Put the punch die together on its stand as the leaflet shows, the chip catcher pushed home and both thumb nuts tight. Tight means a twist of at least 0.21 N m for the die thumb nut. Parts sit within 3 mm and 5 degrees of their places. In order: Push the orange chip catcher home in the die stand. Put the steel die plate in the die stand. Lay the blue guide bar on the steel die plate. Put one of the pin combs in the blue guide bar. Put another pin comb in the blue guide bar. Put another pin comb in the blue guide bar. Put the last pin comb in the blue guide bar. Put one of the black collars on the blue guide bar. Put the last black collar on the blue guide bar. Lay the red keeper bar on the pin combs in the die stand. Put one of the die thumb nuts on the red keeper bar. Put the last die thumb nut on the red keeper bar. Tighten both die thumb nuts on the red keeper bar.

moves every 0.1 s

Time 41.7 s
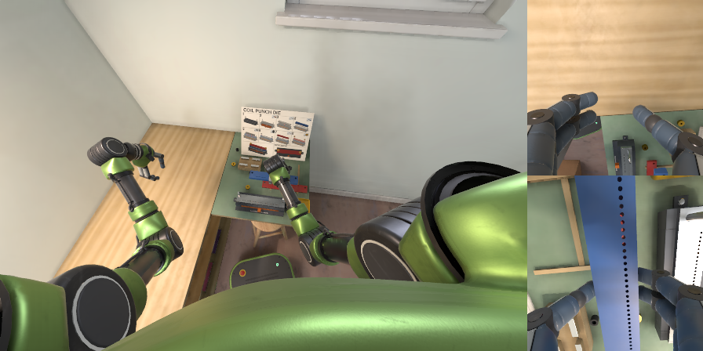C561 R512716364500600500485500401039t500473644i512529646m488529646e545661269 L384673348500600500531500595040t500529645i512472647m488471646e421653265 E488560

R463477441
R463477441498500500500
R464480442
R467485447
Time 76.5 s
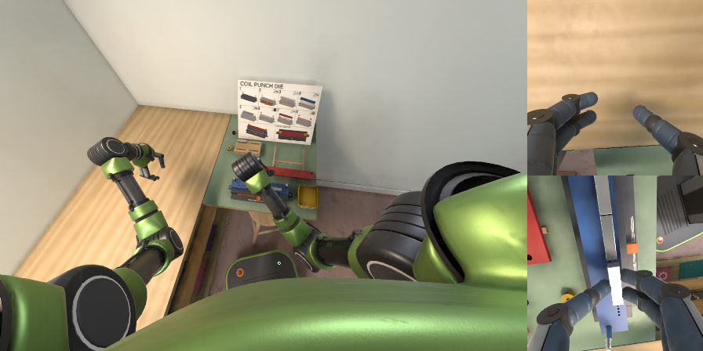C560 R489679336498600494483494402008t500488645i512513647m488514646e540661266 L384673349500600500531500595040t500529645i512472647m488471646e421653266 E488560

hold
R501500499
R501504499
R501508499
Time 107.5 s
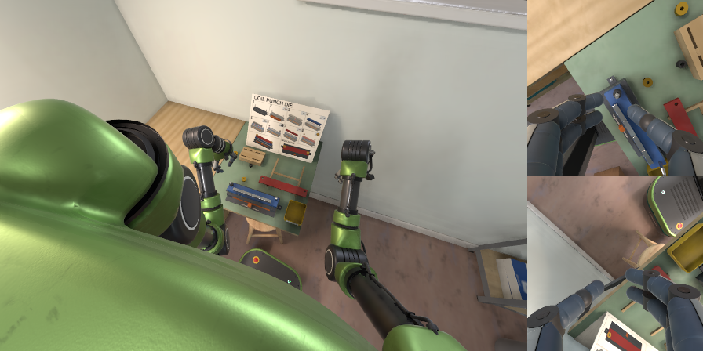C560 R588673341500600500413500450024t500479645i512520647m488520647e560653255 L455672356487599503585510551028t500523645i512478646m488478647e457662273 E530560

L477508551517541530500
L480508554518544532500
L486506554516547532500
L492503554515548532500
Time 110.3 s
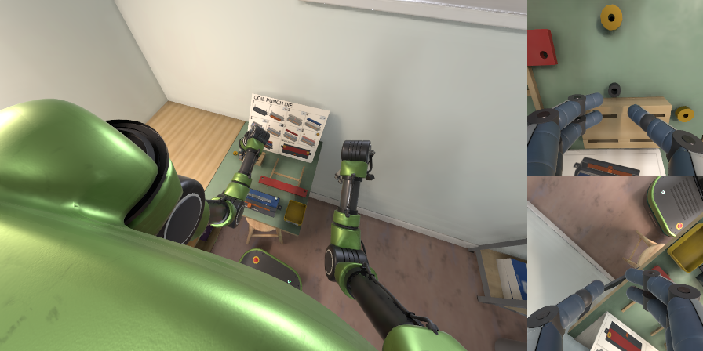C561 R587673341500600500413500450024t500479645i512520647m488520647e560653254 L480708389502600502412501548028t500523645i512478646m488478647e467657297 E530560

L498517496
hold
hold
hold
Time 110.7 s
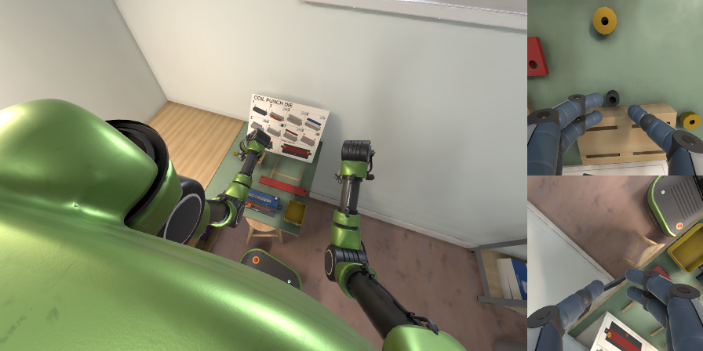C561 R587673341500600500413500450024t500479645i512520647m488520647e560653254 L480711388499600500414500550028t500523645i512478646m488478647e468657297 E530560

hold
L500507498
L500514497
L500520497
L500519498
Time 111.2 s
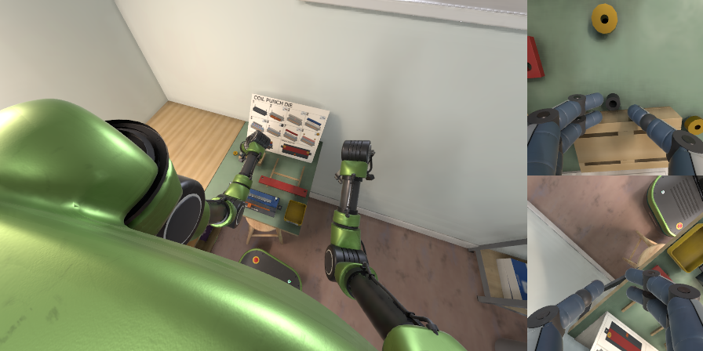C560 R587673341500600500413500450024t500479645i512520647m488520647e560653254 L480715388499600500414500550028t500523645i512478646m488478647e468657297 E530560

L500517498
L500513499
hold
hold
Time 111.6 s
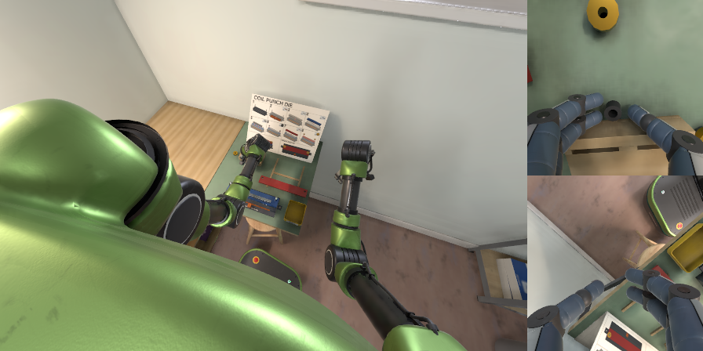C561 R587673341500600500413500450024t500479645i512520647m488520647e560653254 L480720388499600500414500550028t500523645i512478646m488478647e468657297 E530560

hold
hold
Lt500496500i500503500m500505500
Lt500495500i500504500
L500498499t500495500i500504500m500505500
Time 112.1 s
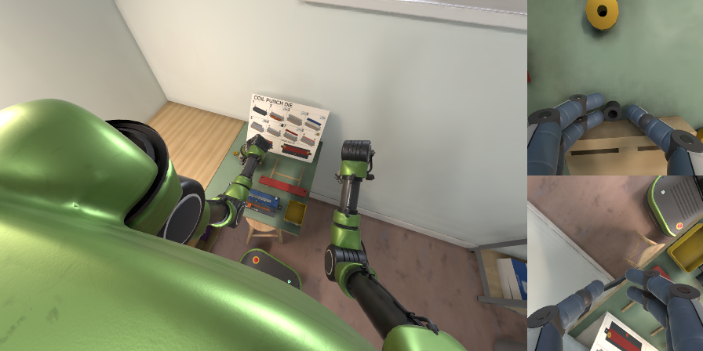C561 R587673341500600500413500450024t500479645i512520647m488520647e560653254 L480720388499600500414500550023t500520646i512480646m488481647e468657297 E530560

Lt500495500i500504500m500505500
Lt500495500i500504500m500505500
Lt500495500i500504500m500505500
Lt500499500i500504501m500501500
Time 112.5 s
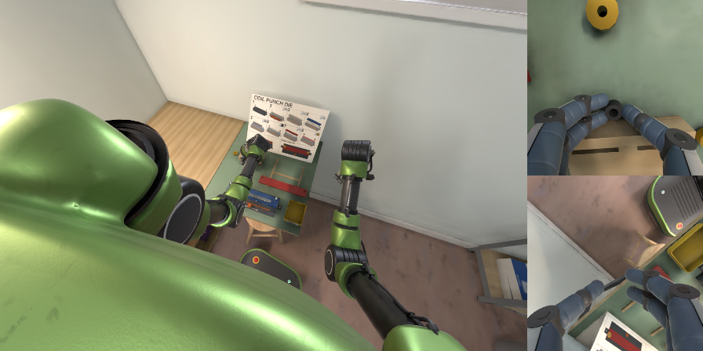C561 R587673341500600500413500450024t500479645i512520647m488520647e560653254 L480720388499600500414500550014t500515646i512485646m488485647e468657297 E530560

Li500504500
Lt500501499i500505500
Li500506500
L500497499
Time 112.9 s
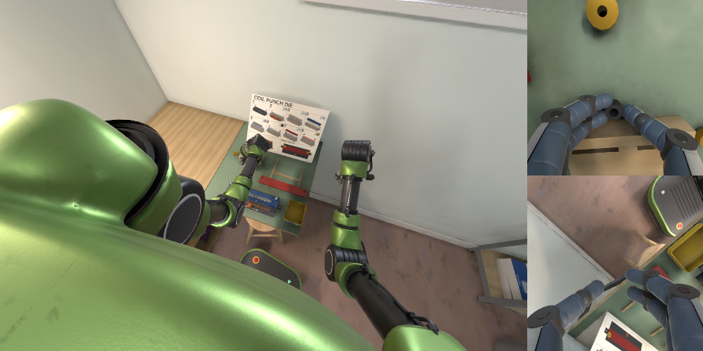C561 R587673341500600500413500450024t500479645i512520647m488520647e560653254 L480720388499600500414500550012t500516645i512489647m488485647e468657297 E530560

L500493499t500498499i500501499m500503499
L501482498t500494498i500502498m500505498
L504472494500501499500
L513467478500508499500
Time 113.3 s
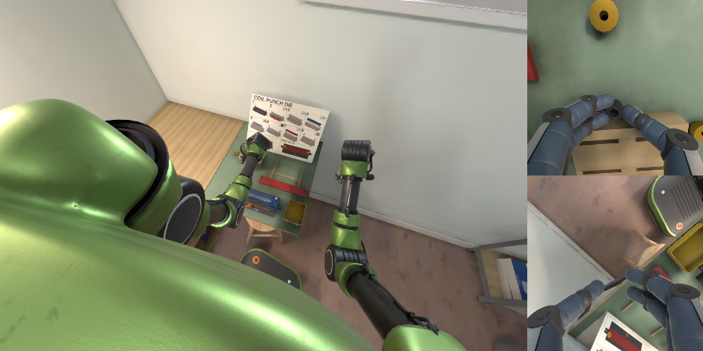C561 R587673341500600500413500450024t500479645i512520647m488520647e560653254 L480716388500600500414500550010t500515645i512490646m488486647e468657297 E530560

L522467461499517499500t500494498i500504498m500505498
L530470447499523499500i500505498m500506498
L533471440499525499500t500493498
L535473438499526499500t500492497i500506498m500507498
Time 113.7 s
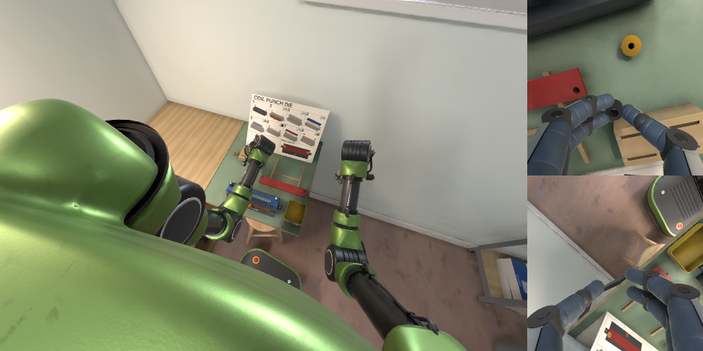C560 R587673341500600500413500450024t500479645i512520647m488520647e560653254 L488706374501600499426501567009t500515645i512490646m488487646e465661284 E530560

L536473437499526499500t500491497
L536474438498527499500t500492497m500508497
L535474437498527499500
L535474437498527499500
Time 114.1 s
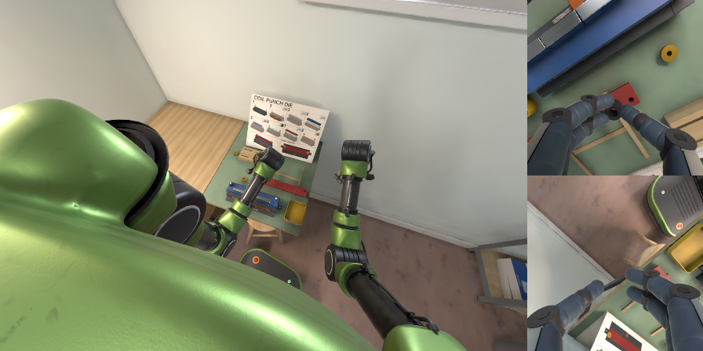C560 R587673341500600500413500450024t500479645i512520647m488520647e560653255 L500697355501600498448502585009t500514645i512490646m488487647e460662272 E530560

L535474437498526499500
L535476438498526499500
L533480443498524499500
L524495458498518499500
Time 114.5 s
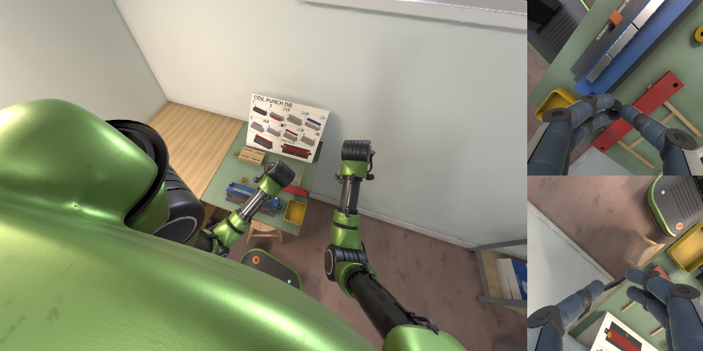C560 R588673341500600500413500450024t500479645i512520647m488520647e560653255 L511690336500600497474503597009t500514645i512490646m488487647e454662266 E530560

L514509475
L506513489
R500499499 Lt500495498i500504498m500505498
hold
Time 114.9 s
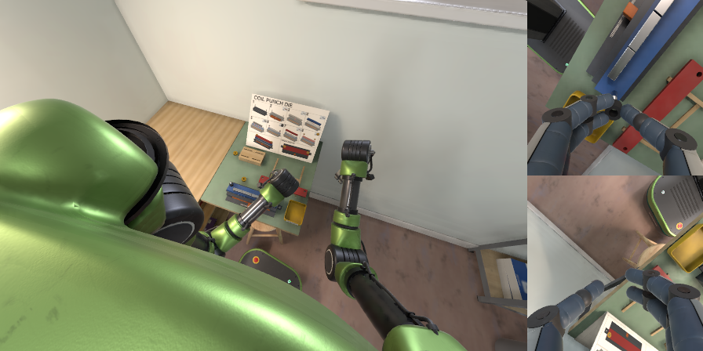C560 R588673341500600500413500450024t500479645i512520647m488520647e560653255 L514692330501600496483504598009t500514645i512490646m488487647e452662264 E530560

L500501499
Lm500506498
hold
L500500499
L500502498
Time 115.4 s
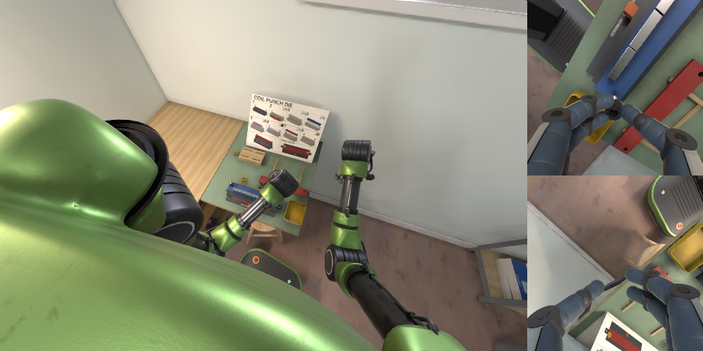C560 R588673341500600500413500450024t500479645i512520647m488520647e560653255 L514693330501600495483505598009t500515645i512490646m488487647e452662264 E530560

L500504497
L500506497
L500506498
L500506499
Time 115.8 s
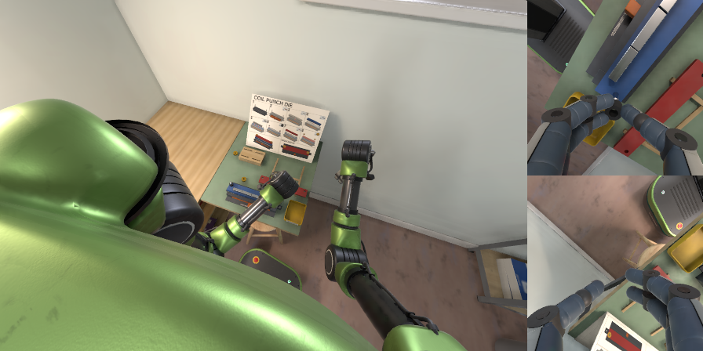C560 R588673341500600500413500450024t500479645i512520647m488520647e560653255 L514695329501600495483505598009t500515645i512490646m488487647e451662264 E530560

L500506499
hold
hold
hold
hold
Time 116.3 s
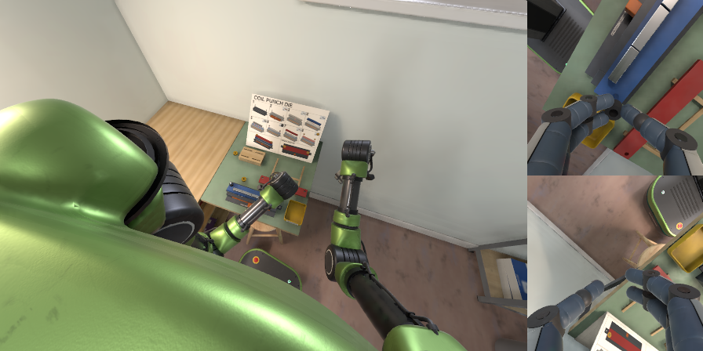C560 R588673341500600500413500450024t500479645i512520647m488520647e560653255 L514696329501600495483505598009t500515645i512490646m488487647e451662263 E530560

L500504499
L500509499
L500513499
L500515499
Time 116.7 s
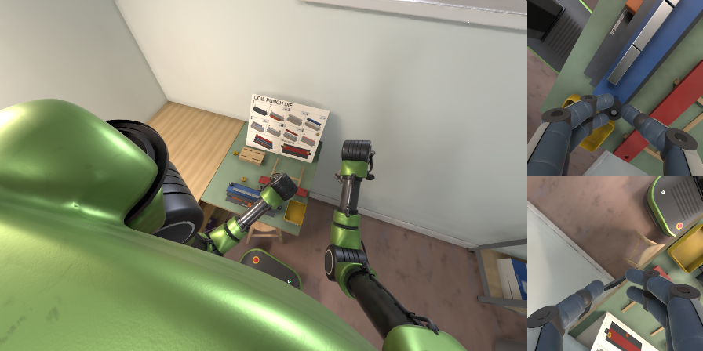C560 R588673341500600500413500450024t500479645i512520647m488520647e560653255 L514699329501600495483505598009t500515645i512490646m488487647e450662263 E530560

L500515499
L500514499
L499511499
L500506499
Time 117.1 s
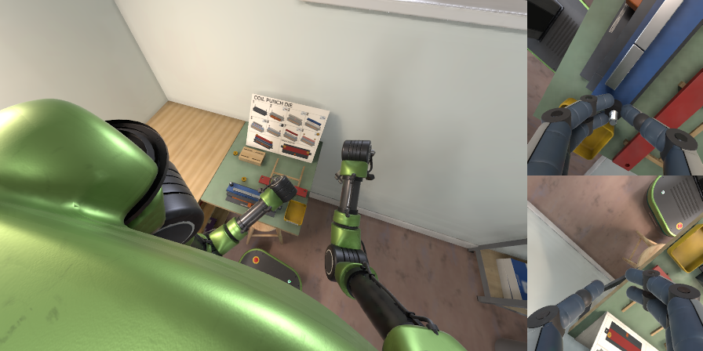C560 R588673341500600500413500450024t500479645i512520647m488520647e560653255 L514703329501600495483505598009t500515645i512490646m488487646e450662262 E530560

hold
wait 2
Rt500492500i500508500m500509500 Lt500498499i500502499m500503499
Rt500483500i500517500m500517500 Lt500499500i500501500m500501500
Lt500501500i500498500m500498500
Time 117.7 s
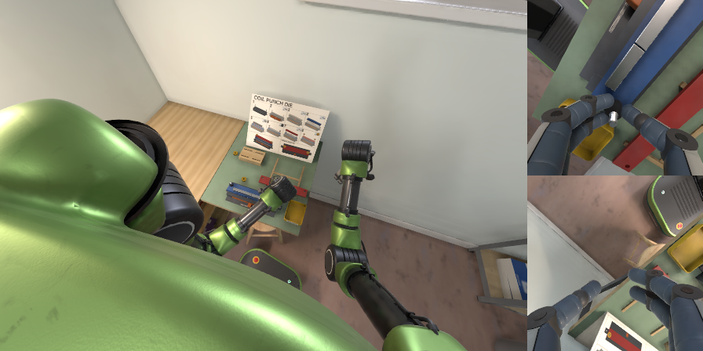C560 R588673341500600500413500450037t500472645i512526647m488527647e560653255 L515704329501600495483505598010t500515645i512490646m488486647e450662262 E530560

L500498499t500503500i500497500m500497500
L500488499t500504500i500496500m500496500
L500477499t500506500i500491500m500494500
L500467499t500504500
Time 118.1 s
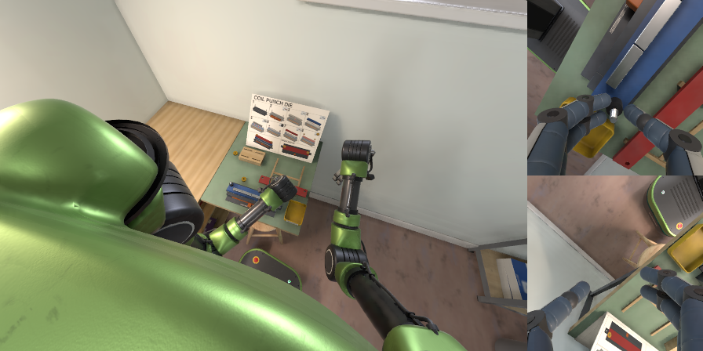C560 R588673341500600500413500450057t500462645i512537647m488536647e560653255 L514701329501600495483505598018t500519645i512486646m488482647e450662263 E530560

R500497499 L500462500500499499500
R500483499 L504463506500492494500
R499465499 L508468514501483488500
R497445500 L512476526501470479500t500500501
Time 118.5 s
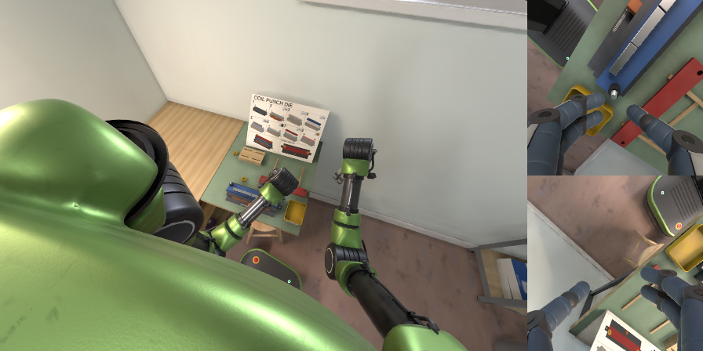C560 R588669341500600500413500450058t500462645i512537647m488537647e560652256 L516690331507600496476506597025t500522645i512480646m488479647e453662265 E530560

R493434500500499500500 L514483536502460472500
R482432503500495500500 L512486545502453468500
R468439505500489500500 L509486550503451467500
R451458508500483500500 L503484555503450467500
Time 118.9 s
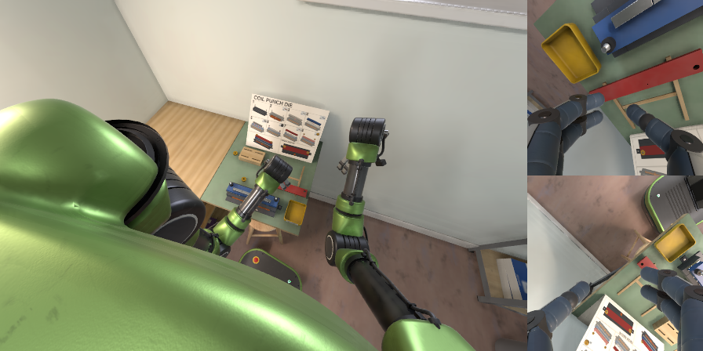C560 R583648342500600500416500446058t500462645i512537647m488537647e560646265 L521685344537592508439518577025t500522646i512480646m488479647e456662267 E530560

R437476511500479500500 L496482558504449467500
R428491513499476500500 L488480560504449467500
R424496514500476500500 L481478561504448467500
R423499514500475501500 L472477560504449468500
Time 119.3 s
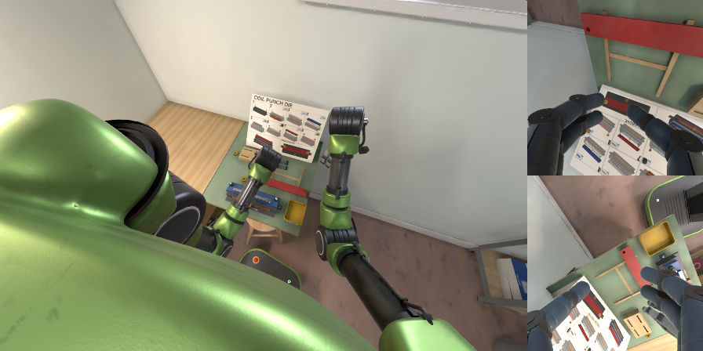C560 R562643346501600500431500427058t500462645i512537647m488537647e552644269 L519678363555574538417543536025t500522646i512480646m488479647e458662269 E530560

R423500514500475501500 L465477558504450469500
R424502514500476501500 L459478554505451470500
R427506513500477501500 L454479550505452471500
R440525510501481501500 L449481546505453471500
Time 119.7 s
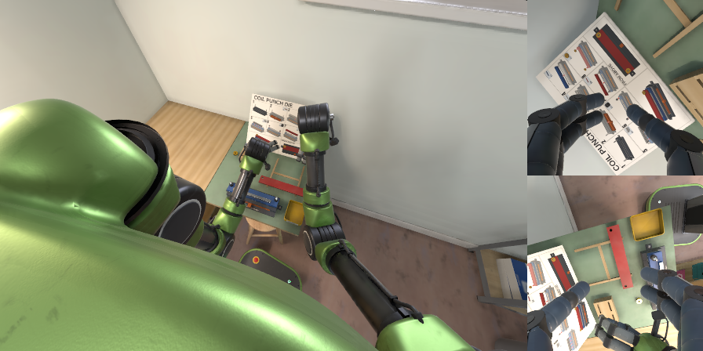C560 R538643351500600499453500412058t500462645i512537647m488537647e542642270 L507671382547554570428570495025t500522646i512480646m488479647e460662272 E530560

R456546507501485501500 L444482541504454472500
R473564503 L440484536504454473500
R485572501 L438486531504454473500
R493577499 L435488526504455473500
